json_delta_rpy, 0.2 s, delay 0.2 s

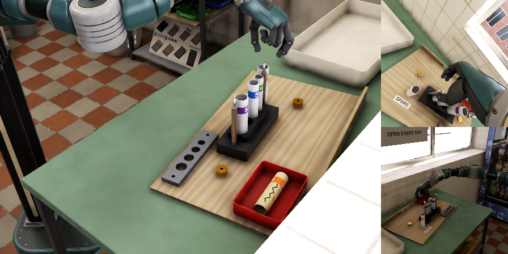R 702 -225 203, -1 -1 -100, 92 -40 0, 40, tips 15 19 124, 23 75 126, 6 74 126, -10 41 66, -21 39 59. Base. Camera 530 -1219 748, -3 79 -61, 100 -1 -5

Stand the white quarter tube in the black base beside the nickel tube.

{"arm": {"position": {"x": 0.5, "y": 12.7, "z": -20.8}}}
